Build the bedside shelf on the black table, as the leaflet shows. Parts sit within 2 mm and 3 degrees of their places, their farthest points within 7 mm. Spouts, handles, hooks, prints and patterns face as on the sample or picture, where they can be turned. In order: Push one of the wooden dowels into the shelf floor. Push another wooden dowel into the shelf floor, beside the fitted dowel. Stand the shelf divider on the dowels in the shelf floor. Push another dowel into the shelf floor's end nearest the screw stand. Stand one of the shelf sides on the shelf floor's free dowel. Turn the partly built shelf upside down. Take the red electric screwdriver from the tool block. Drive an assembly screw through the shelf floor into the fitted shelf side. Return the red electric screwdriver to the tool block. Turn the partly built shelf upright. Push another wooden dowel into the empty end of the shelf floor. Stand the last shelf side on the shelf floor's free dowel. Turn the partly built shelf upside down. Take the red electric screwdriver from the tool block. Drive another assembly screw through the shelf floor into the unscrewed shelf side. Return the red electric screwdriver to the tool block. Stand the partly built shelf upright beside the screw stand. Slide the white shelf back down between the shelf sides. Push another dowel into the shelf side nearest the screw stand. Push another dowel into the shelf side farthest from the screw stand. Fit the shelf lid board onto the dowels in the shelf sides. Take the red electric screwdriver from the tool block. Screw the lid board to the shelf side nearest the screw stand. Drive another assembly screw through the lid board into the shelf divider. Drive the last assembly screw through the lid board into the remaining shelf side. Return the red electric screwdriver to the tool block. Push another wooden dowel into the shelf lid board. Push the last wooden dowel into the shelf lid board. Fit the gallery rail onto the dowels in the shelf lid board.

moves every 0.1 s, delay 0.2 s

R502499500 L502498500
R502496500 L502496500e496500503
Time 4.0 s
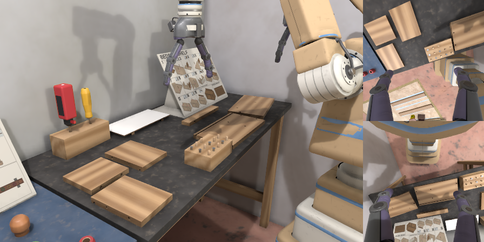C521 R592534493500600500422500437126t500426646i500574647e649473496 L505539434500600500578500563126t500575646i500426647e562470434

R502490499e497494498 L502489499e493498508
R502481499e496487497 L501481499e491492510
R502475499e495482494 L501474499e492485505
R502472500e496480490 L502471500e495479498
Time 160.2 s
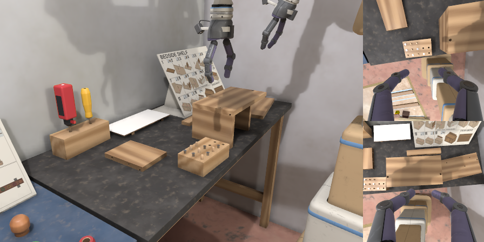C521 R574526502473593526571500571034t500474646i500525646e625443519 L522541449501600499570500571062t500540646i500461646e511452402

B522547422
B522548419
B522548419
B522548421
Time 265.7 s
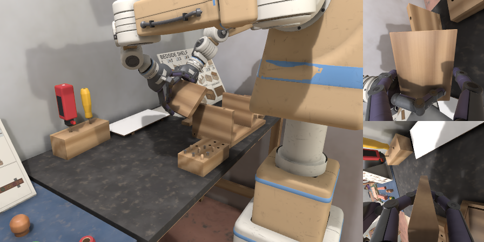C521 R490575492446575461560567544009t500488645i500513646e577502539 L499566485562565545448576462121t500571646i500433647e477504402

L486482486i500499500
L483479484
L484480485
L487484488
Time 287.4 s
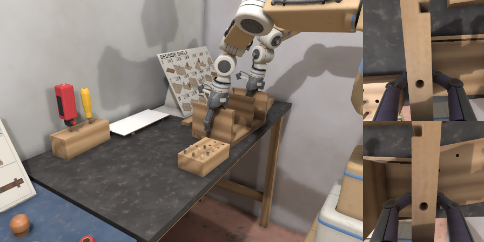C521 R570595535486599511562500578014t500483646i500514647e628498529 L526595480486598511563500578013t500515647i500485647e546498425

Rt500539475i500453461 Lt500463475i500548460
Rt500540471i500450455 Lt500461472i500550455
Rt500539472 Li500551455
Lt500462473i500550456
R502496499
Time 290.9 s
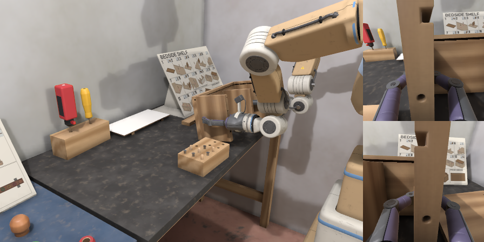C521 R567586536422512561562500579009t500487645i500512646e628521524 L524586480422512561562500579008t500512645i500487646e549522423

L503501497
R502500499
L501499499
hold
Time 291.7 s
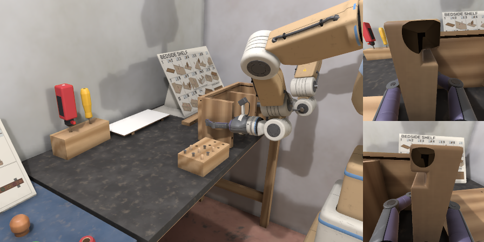C521 R568587534422512561562500579009t500487645i500512646e629523524 L525587478422512561562500579008t500512645i500487646e550524422

R501499500t500530482i500457468 L501499499t500471482i500543469
R502499499t500511495i500483492 L501499499500500500500t500489496i500517493
Rt500499500i500501500 L502498499t500501500i500499500
R502498499499500498500t500497500i500503500 L502497499499500498500t500503500i500497500
R503497499497500496500t500496500i500504500 L502497498497500496500t500504500i500496500
R505496497494500493500t500489500i500512500 L504496497494500493500t500511500i500490500
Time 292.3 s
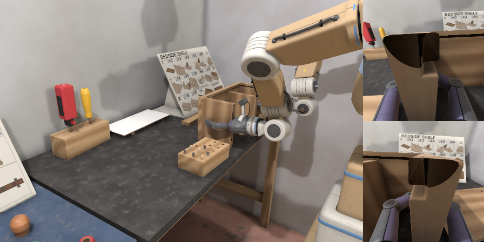C521 R569587534422512561562500579012t500485645i500514646e629522524 L525587478422512561562500579012t500514645i500485646e549524422

R507495495492500490500t500488500i500511500 L507495496492501490500t500512500i500490500
R509493494490500487500t500493500i500508500 L508493494490500487500t500507500i500493500
R509492493489500486500 L509493494488500486500
R507491493488500485500t500501500 L508491495488500485500
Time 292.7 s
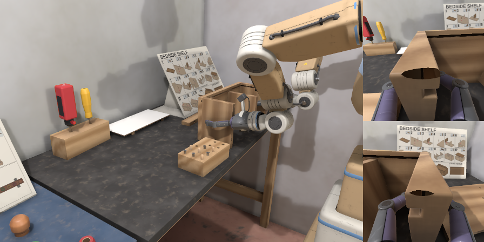C521 R571587533425527560562500578034t500474645i500524646e633518532 L527586477424527560562500578032t500525645i500477646e543519417

R505489494488500485500 L507489496488501485500e486493480
R503489496488500485500e520508514 L504489497488500485500e490492487
R502489499488500486500e508501506 L502490498488500485500e493485492
R500490500488500485500e498487504 L500491500488500485500e493481496
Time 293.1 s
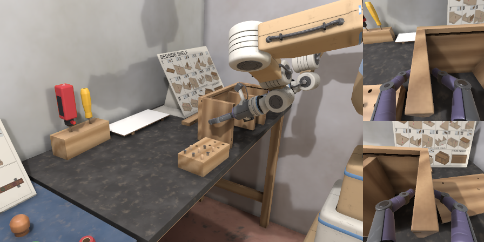C521 R574584531434553553562499578035t500474645i500525646e643520541 L530584475433553553562500578034t500526645i500475646e537517409

R499492501488500485500e494475503 L499493501488500485500
R496495502488500485500e492467503 L497495502488499484500
R495498503487500484500e490466499 L496498503488500484500e500477503
R494501504487500484500e490473496 L495501504488500485500
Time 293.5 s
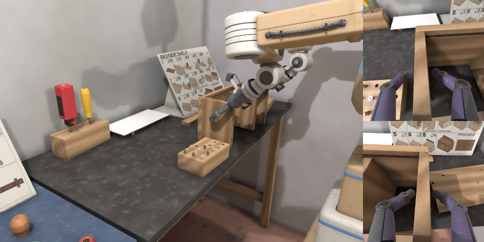C521 R573582532450576540562500579035t500474645i500525646e641511542 L529582475449577540562500579034t500526645i500475646e535509408

R494503504488500485500 L494503505488500485500
R494506505488500485500 L495506505487500484500
R495507504487500485500 L495507505488500484500
R496507504488500486500 L496508504489500486500
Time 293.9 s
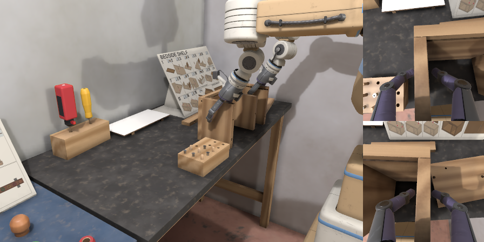C521 R571584533466590528562499578035t500474645i500525646e637504539 L527584477465590527562501578034t500526645i500475646e536503412

R497507502490500488500t500504500i500496500 L497507503491500488500t500496500i500504500
R499505501493500492500 L498504501493500491500
R500503500496500495500i500496500 L499502500496500494500t500497501
R501500500498500497500t500504500i500496500 Lt500497501i500504501
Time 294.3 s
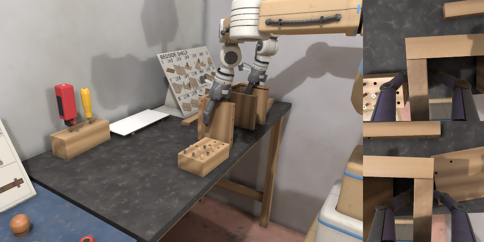C521 R569588534484598512562500579032t500476645i500524646e630503532 L525588479484598512562500578030t500524645i500477646e542503420

Ri500496500 Lt500496500i500504500
Rt500503500i500496500 L501499498t500495500i500505500
Rt500503500i500496500 Lt500495500i500506500
Rt500503500i500496500 Lt500495500i500505500
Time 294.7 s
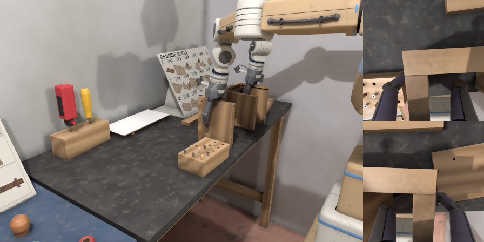C521 R569588535488599509562500579023t500480645i500519646e628503530 L525588479488599510562500578022t500519646i500481647e543504422

Rt500503500i500496500 Lt500495500i500501500
Rt500503500i500496500 Lt500495500i500499500
Rt500501500i500496500 Lt500497499i500507498
Rt500498500i500496500 Lt500481490i500531484
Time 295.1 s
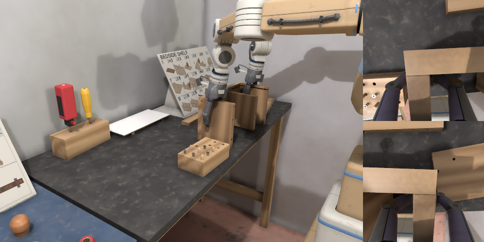C521 R569588535488599509562500579014t500483646i500514646e628503530 L525588479488599510562500578014t500513646i500483647e543504422

Rt500504499i500494498 Lt500468479i500549465
Rt500521490i500472484 Lt500462472i500553453
Rt500535479i500456466 Lt500463473
Rt500539473i500450456 Li500553454
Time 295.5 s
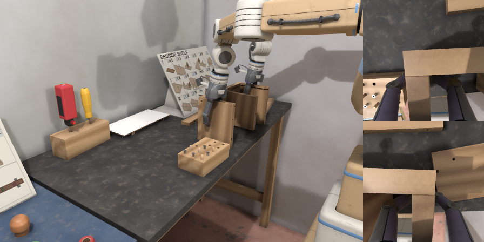C521 R569588535488599509562500579010t500485645i500511646e628503530 L525589479488599510562500578008t500511645i500486646e543504422

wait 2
R502496499t500537475 L502496498
R502493499 L502493498
R502489499501500502500 L501489499501500501500
R502485499503500504500 L501486499502500503500
